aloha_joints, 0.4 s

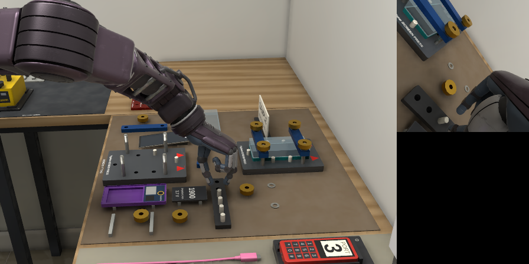R joints 110 54 -139 105 48 -59 88, 516 -331 48, -8 -19 -98, 93 -38 -1, 8, tips 13 24 105, 13 54 106, 6 36 62, -8 34 55, -18 33 50. Torso joints 616. Base. Camera 190 -968 537, 36 80 -48, 91 -42 -2
[1.922, 0.945, -2.431, 1.832, 0.841, -1.036, 1.536, 0.10, 0.013, 0.024, 0.105, 0.013, 0.054, 0.106, 0.006, 0.036, 0.062, -0.008, 0.034, 0.055, -0.018, 0.033, 0.050, 0.616, 0.000, 0.000, 0.000]

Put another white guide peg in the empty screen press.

[1.900, 0.943, -2.429, 1.823, 0.821, -1.027, 1.552, 0.09, 0.013, 0.025, 0.105, 0.013, 0.053, 0.106, 0.006, 0.036, 0.062, -0.008, 0.034, 0.055, -0.017, 0.033, 0.050, 0.616, 0.000, 0.000, 0.000]
